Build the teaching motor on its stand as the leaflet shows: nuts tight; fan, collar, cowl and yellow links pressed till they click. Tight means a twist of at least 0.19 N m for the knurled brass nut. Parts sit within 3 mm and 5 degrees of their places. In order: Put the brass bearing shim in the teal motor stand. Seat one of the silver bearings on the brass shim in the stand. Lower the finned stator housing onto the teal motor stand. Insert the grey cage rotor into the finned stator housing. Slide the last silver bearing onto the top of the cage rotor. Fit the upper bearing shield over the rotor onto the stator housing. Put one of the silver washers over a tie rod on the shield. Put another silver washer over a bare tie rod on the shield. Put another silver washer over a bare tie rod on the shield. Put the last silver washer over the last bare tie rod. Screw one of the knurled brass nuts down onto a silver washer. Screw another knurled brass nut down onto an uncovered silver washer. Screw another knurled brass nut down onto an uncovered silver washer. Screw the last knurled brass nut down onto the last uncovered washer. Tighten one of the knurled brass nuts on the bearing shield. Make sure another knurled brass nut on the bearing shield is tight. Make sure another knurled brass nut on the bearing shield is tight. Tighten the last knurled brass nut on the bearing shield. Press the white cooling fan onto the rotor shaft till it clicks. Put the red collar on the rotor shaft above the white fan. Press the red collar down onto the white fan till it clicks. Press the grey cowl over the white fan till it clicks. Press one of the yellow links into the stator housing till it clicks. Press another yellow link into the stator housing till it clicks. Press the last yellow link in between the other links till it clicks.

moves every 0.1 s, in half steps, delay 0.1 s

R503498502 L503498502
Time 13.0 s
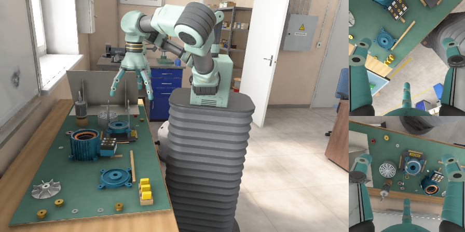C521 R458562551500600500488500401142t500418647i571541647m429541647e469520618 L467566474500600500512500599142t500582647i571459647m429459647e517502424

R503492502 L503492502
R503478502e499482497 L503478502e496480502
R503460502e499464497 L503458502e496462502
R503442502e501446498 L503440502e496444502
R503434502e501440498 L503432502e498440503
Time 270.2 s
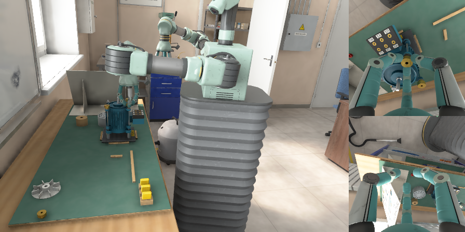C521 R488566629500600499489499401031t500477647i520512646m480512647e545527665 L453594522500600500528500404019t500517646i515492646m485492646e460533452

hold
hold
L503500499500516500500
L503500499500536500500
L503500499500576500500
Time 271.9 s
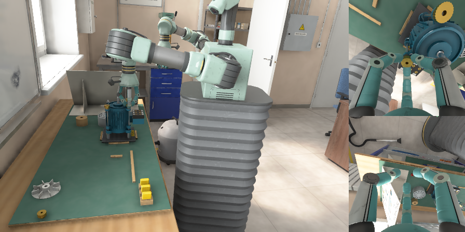C521 R488566629500600499489499401031t500477647i520512646m480512647e545527665 L453595522500600500408500539019t500518646i515492646m485492646e461521454

L504498501500646500500
L504498501500646500500
L504500501500646500500
L504500498500646500500i488507493
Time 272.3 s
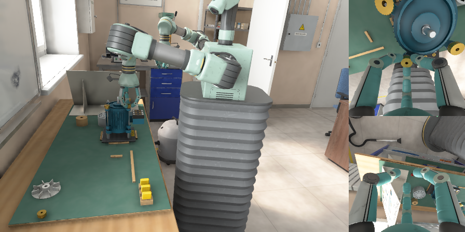C521 R488566629500600499489499401031t500477647i520512646m480512647e545527665 L453595522500600500468500595018t500517646i515491646m485491646e462517455

L504498498500646500500
L504498498501644498500
L504498498501644498500
L504498498500644500500
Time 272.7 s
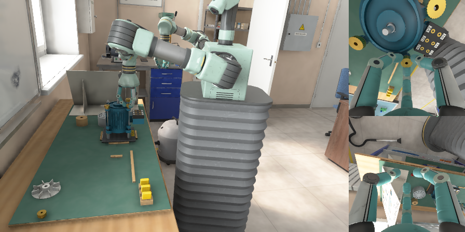C521 R488566629500600499489499401031t500477647i520512646m480512647e545527665 L453595522500600500551500586018t500517645i515491646m485491646e463514456

L503498499500646500500
L503498499500646500500
L503498499500644500500
L503498499500644500500
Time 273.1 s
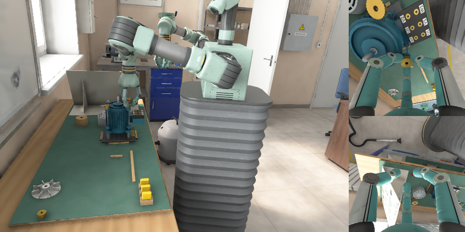C521 R488566629500600499489499401031t500477647i520512646m480512647e545527665 L453595522500600500598500519018t500517645i515491646m485491646e463512456

L503498499500640500500t500494497i492505496m510505495
L503498499500614500500t500498499i497502499m504502499
L503498499500578500500t500501500i501500500m500499500
L501498498500528500500t500502500i502499500m499498500
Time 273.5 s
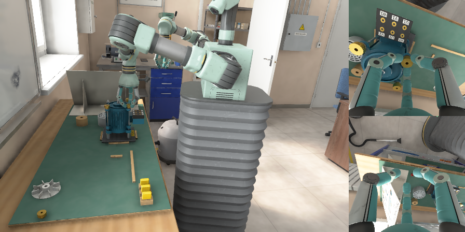C521 R488566629500600499489499401031t500477647i520512646m480512647e545527665 L454595522500600500582500442019t500518646i515491646m484491646e464511457

L502498497500484500500t500503500i503498500m498498500
L502498497500430500500i503498500
L502498497502390501500m499499500
L502498497502364501500t500501500i502499500m498499500
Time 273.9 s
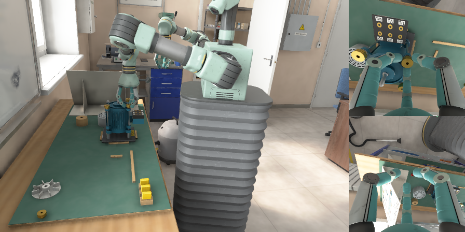C521 R488566629500600499489499401031t500477647i520512646m480512647e545527665 L454595522500600500581500441025t500521646i517490646m482490646e464511457

L502498497502356501500t500502501i502499501
L502498497500354500500m499499500
L503498499500354500500m499499500
L503498499500354500500t500501500i501500500
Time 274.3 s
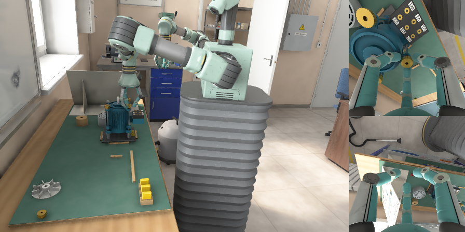C521 R488566629500600499489499401031t500477647i520512646m480512647e545527665 L454595522500600500598500519030t500523647i520489646m480489646e463512456

L501498498500354500500
L502498497502354501500
L502498497502354501500
L502498497500354500500e498512499
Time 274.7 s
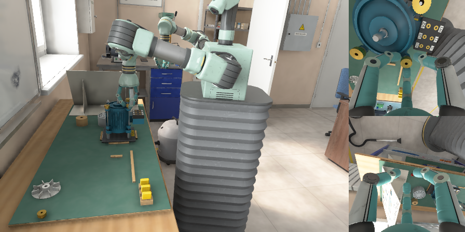C521 R488566629500600499489499401031t500477647i520512646m480512647e545527665 L453595522500600500550500586031t500524647i520489646m479488647e463515456

L502496497500354500500
L502496497500352500500
L504496498500352500500
L503498499500354500500
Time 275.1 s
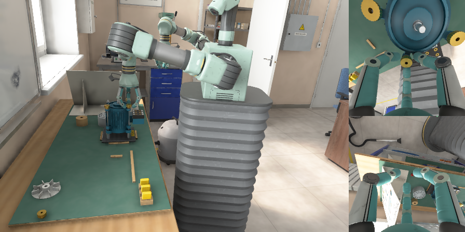C521 R488566629500600499489499401031t500477647i520512646m480512647e545527665 L453595522500600500467500595031t500524647i520489646m479488647e462517455

L503500499500354500500
L502498497500354500500
L502498497500354500500
L502498497500354500500
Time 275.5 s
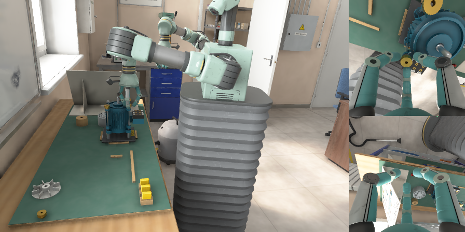C521 R488566629500600499489499401031t500477647i520512646m480512647e545527665 L453595522500600500407500537031t500524647i520489646m479488647e462520454

L502498497500354500500
L501498498500354500500
L501498498500354500500
L504498498500354500500
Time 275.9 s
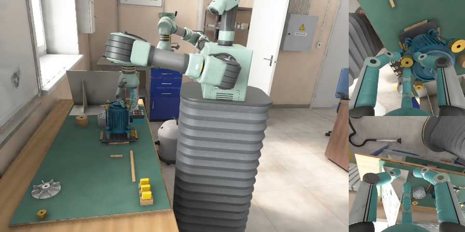C521 R488566629500600499489499401031t500477647i520512646m480512647e545527665 L453595522501600500417501445031t500524647i520489646m479488647e461526453

L504498498500354500500
L504498498499354502500
L502498497500358500500t500496500i497502500m503502500
L501498498500386500500t500495500i496502500m504502500
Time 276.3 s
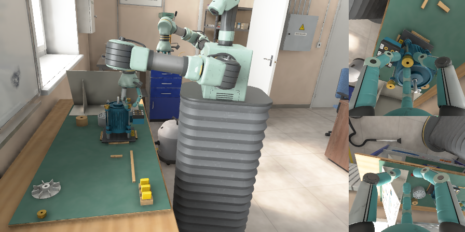C521 R488566629500600499489499401031t500477647i520512646m480512647e545527665 L454595522500600500477500403031t500524647i520489646m479488647e460529452

L502498497500420500500t500495500i496502500m504502500
L501498498500456500500t500495500i496502500m504502500
Lt500499500i498501500m502501500
L503498499t500496498i495502498m504503498
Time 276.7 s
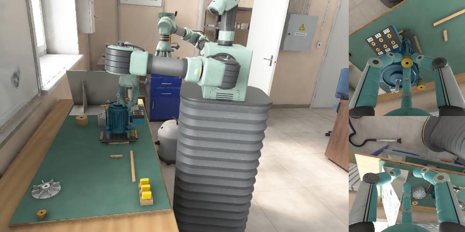C521 R488566629500600499489499401031t500477647i520512646m480512647e545527665 L453595522500600500533500406022t500519647i517491647m484490647e460533452

Lt500493496i491505495m508505495
Lt500490495i489506494m511507494
hold
Li490506495
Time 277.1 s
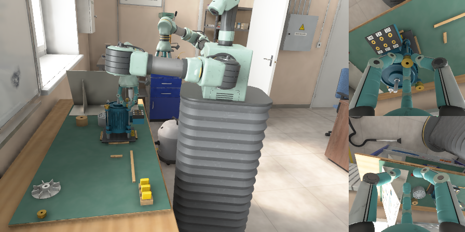C521 R488566629500600499489499401031t500477647i520512646m480512647e545527665 L453595522500600500534500406019t500518646i515491646m485491646e460533452

L504496498502508501500
L504496498502524501500t500490496
L503496499500554500500i490507494m511507494
L503496499500594500500t500490495
L503496499500624500500i490508494
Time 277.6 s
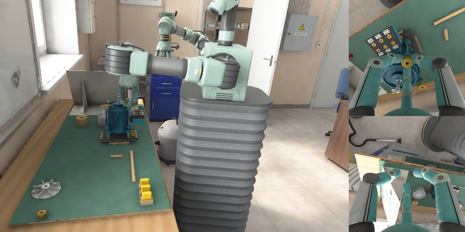C521 R488566629500600499489499401031t500477647i520512646m480512647e545527665 L453595522500600500523500403019t500518646i514491646m485491646e460532452

L503496499500642500500
L503496499499646502500
L501496498500646500500
L501496498502646501500
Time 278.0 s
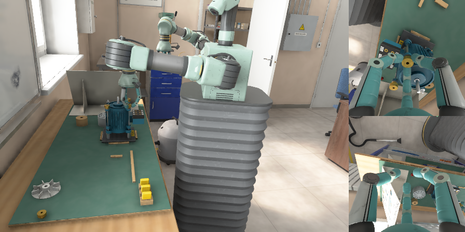C521 R488566629500600499489499401031t500477647i520512646m480512647e545527665 L454595522500600500449500414019t500518646i514492645m485492645e460528453

L501496498502646501500
L503494499502646501500
L503494499500646500500
L502496501500646500500
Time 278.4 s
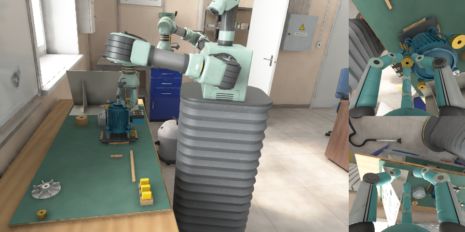C521 R488566629500600499489499401031t500477647i520512646m480512647e545527665 L454595522500600500402500482019t500518646i515492646m486492645e461523453

L502496501500646500500
L502494501502648501500
L503494499502648501500i489509494m509508495
L503494499500648500500
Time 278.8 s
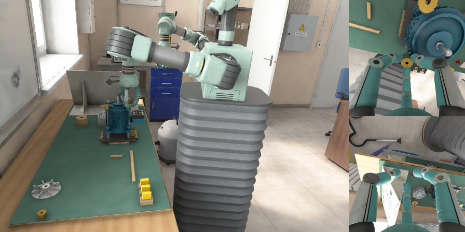C521 R488566629500600499489499401031t500477647i520512646m480512647e545527665 L454595522500600500429500571019t500518646i515491646m486491645e462519454

L502496501500646500500
L503496502500646500500
L503494502502646501500
L504494501502646501500
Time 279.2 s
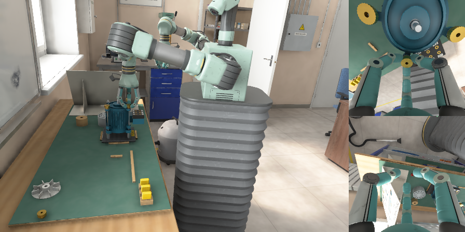C521 R488566629500600499489499401031t500477647i520512646m480512647e545527665 L453595522500600499497501600019t500517646i515491646m485491646e462516455

L504496501500648500500
L504496501500648500500
L504494501500648500500
L504494501500646500500
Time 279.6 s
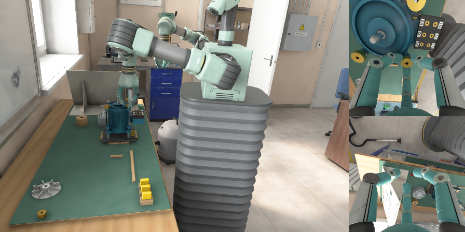C521 R488566629500600499489499401031t500477647i520512646m480512647e545527665 L453595522500600500581500559019t500517646i515491646m485491646e463513456

L506494499500646500500
L506496499500646500500t500491496i491510494m511508493
L506494499501646498500
L504494498500630500500t500495498i495505497m506504497
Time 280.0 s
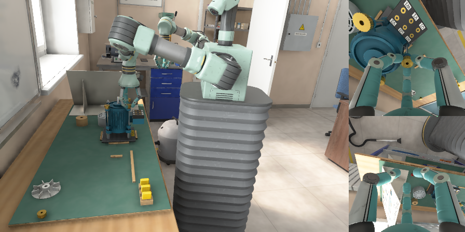C521 R488566629500600499489499401031t500477647i520512646m480512647e545527665 L453595522500600500599500488019t500517646i514491646m484491646e464512457

L504494498500598500500t500499500i500499500m500500501
Lt500501499i501499500m499499500
L504496498500506500500t500502499i503499500m498498500
L501498498500456500500t500503499i503499500m498498499
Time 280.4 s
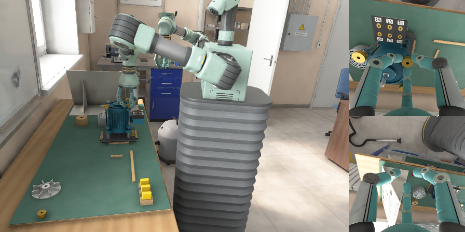C521 R488566629500600499489499401031t500477647i520512646m480512647e545527665 L454595522500600500573500431022t500519646i515490646m482491647e464510457

L501498498500410500500
L501498498500376500500
L502498497500360500500t500501501i502499500m499499500
L502498497500354500500t500501501
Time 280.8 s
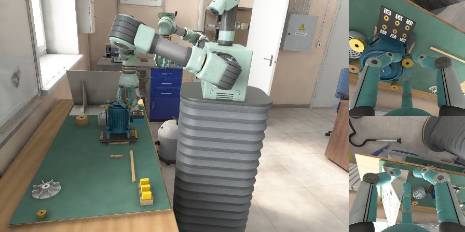C521 R488566629500600499489499401031t500477647i520512646m480512647e545527665 L453595522500600500594500466027t500522645i518489646m481489646e464511457

L502498497502354501500t500501501i502499501
L504498498502354501500t500501500m499499500
L504498498502354501500t500501500
L502498497500354500500i501500500e497510501
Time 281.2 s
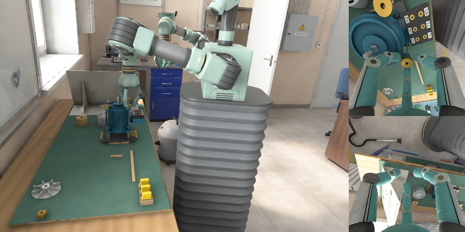C521 R488566629500600499489499401031t500477647i520512646m480512647e545527665 L454595522500600500582500558031t500523646i520488647m480488646e463514456

L501498498500354500500
L502498497500354500500
L504498498502354501500
L502498497502352501500
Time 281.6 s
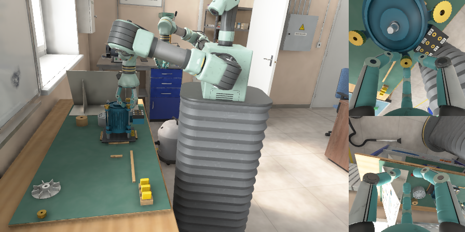C521 R488566629500600499489499401031t500477647i520512646m480512647e545527665 L453595522500600499510500600032t500524646i521488647m479488646e463516455

L502498497502354501500
L502498497500354500500
L503496499500354500500
L503498499500354500500
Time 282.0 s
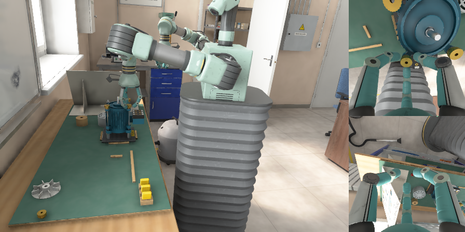C521 R488566629500600499489499401031t500477647i520512646m480512647e545527665 L453595522500600500439500579032t500524646i521488647m479488646e462518454

L503498499500354500500
L502498497500354500500
L502498497500352500500
L502496497502352501500
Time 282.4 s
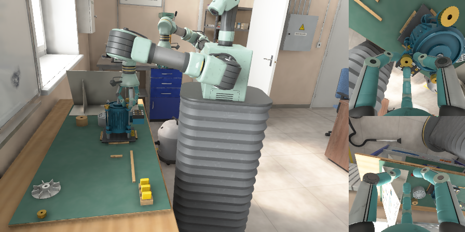C521 R488566629500600499489499401031t500477647i520512646m480512647e545527665 L454595522500600500400500506032t500524646i521488647m479488646e461522454

L502498497502354501500
L504498498502354501500
L501498498500354500500
L504498498500354500500e496522502
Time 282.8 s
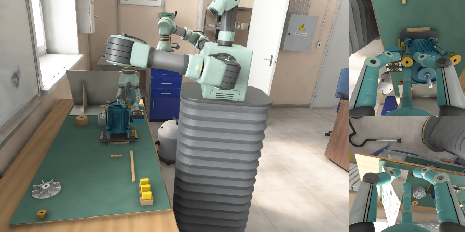C521 R488566629500600499489499401031t500477647i520512646m480512647e545527665 L453595522500600500431500428032t500524646i521488647m479488646e461526453

L501498498500354500500
L502498497500372500500t500496500i495503500m503502500
L502498497501402498500
L502498497500438500500t500496500m503502500
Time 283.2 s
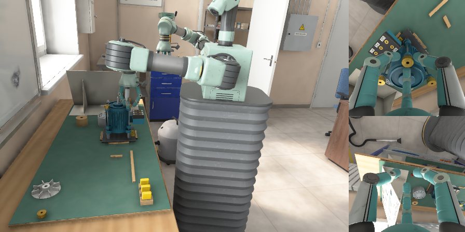C521 R488566629500600499489499401031t500477647i520512646m480512647e545527665 L454595522500600500508500400030t500523646i520488647m480488646e460530452

Lt500496500i496502499m503502500
Lt500495500m503502500
Lt500501500i497501500m504502500
Lt500497498i495503498m504502498
